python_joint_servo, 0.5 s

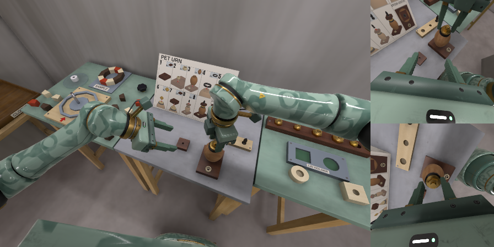R joints 81 22 -89 103 -140 108 115, 425 -50 116, 0 0 -100, -93 -36 0, 40. L joints 26 45 -36 125 -132 69 -41, 409 96 137, 26 -72 -64, -94 -33 0, 67. Torso joints 335. Base. Head 8 52. Camera 141 11 572, 60 9 -79, 14 -99 0
right.servo_j([1.411, 0.377, -1.549, 1.791, -2.443, 1.881, 2.016])
right.gripper.move(0.040)
left.servo_j([0.448, 0.791, -0.628, 2.183, -2.300, 1.200, -0.722])
left.gripper.move(0.067)
torso.move(0.335)
base.move(0.000, 0.000, 0.000)
head.move(0.142, 0.914)

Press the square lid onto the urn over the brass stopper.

right.servo_j([1.423, 0.548, -1.478, 1.883, -2.291, 1.782, 1.701])
left.servo_j([0.634, 0.710, -0.766, 1.809, -1.987, 1.281, -1.276])
